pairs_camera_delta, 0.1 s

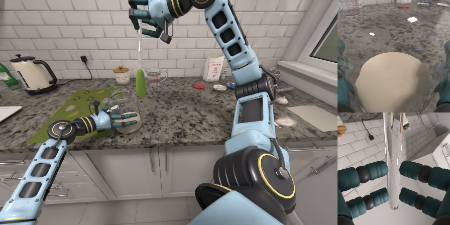R -105 -279 388, -85 1 52, -52 5 -85, 9, tips 19 -12 109, 19 13 109, -19 13 108, -19 -12 109. L -199 -1 543, 61 -30 74, 78 38 -49, 112, tips 18 71 128, 19 -70 129, -19 -67 130, -19 69 130. Camera 1327, 0 -79 -61

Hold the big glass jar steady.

R: position x=-37 y=-2 z=-19 rotation rx=+12.9 ry=-3.6 rz=-0.2 grip=-9 thumb thumb_x=+0 thumb_y=+4 thumb_z=-3 index index_x=+0 index_y=-7 index_z=-5 middle middle_x=+0 middle_y=-8 middle_z=-5 ring ring_x=+0 ring_y=+7 ring_z=-5 | L: position x=+1 y=+0 z=+1 rotation rx=-0.1 ry=-0.2 rz=+0.1 grip=-2 thumb thumb_x=+0 thumb_y=-11 thumb_z=+4 index index_x=+0 index_y=+18 index_z=+6 middle middle_x=+0 middle_y=+16 middle_z=+5 ring ring_x=+0 ring_y=-18 ring_z=+6
